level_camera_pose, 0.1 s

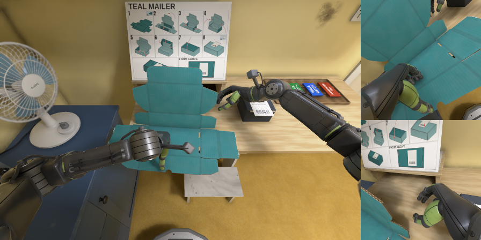R 167 478 509, -69 71 -11, -5 11 99, 37, tips 15 20 124, 23 72 125, 6 72 125, -10 40 66, -21 39 60. L -58 530 299, 0 100 -6, -9 -6 -99, 71, tips 15 7 124, 21 -79 126, 4 -80 125, -12 -74 122, -28 -76 109. Base. Head 0 49. Camera 1410, 0 75 66, 100 0 0
R542620377431571489495511599037t500500500i500500500m500500500r500500500l500500500 L486633325500600494491494401071t500500500i500500500m500500500r500500500l500500500 B500500500 E500500

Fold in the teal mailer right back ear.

R539624377431571489495511599033t500504500i500499500m500498500 L485633325499599485491485402066t500499500i500505500m500505500
